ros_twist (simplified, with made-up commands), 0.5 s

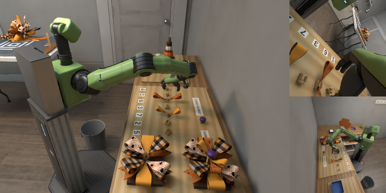R 488 -390 969, 42 21 -88, -39 92 3, 67, tips 16 6 124, 24 87 125, 7 88 125, -10 40 66. Base. Camera -384 -1021 1593, 60 59 -54, 70 -71 0

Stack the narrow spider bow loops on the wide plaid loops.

twist: {linear: {x: 0.055, y: 0.002, z: -0.006}, angular: {x: -0.02, y: 0.10, z: -0.64}}
gripper: {position: 0.056}
thumb: {thumb_x: -0.001, thumb_y: 0.011, thumb_z: 0.000}
index: {index_x: 0.000, index_y: -0.011, index_z: 0.000}
middle: {middle_x: 0.000, middle_y: -0.009, middle_z: 0.000}
ring: {ring_x: 0.000, ring_y: 0.000, ring_z: 0.000}
cmd_vel: {linear: {x: 0.000, y: 0.000}, angular: {z: 0.000}}
